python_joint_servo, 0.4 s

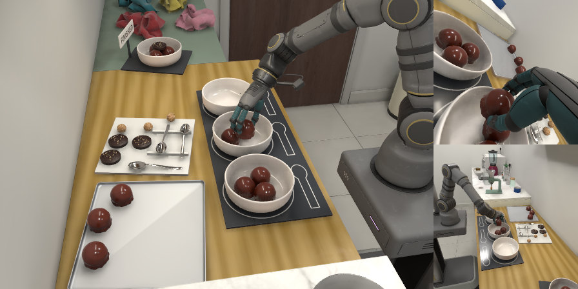R joints 32 15 -14 116 63 59 -119, 420 -165 88, 15 10 -98, 81 56 18, 41, tips 13 13 105, 18 67 105, 4 66 105. Torso joints 488. Base. Camera 625 615 697, -13 -76 -64, -99 16 0
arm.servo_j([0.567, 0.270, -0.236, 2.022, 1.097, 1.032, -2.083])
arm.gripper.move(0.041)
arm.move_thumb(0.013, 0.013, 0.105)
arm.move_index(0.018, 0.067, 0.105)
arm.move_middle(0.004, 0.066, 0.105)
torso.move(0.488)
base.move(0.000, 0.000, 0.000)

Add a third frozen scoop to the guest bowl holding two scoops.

arm.servo_j([0.616, 0.395, -0.230, 2.046, 1.168, 1.018, -2.263])
arm.gripper.move(0.026)
arm.move_thumb(0.013, 0.019, 0.104)
arm.move_index(0.017, 0.063, 0.105)
arm.move_middle(0.004, 0.064, 0.105)
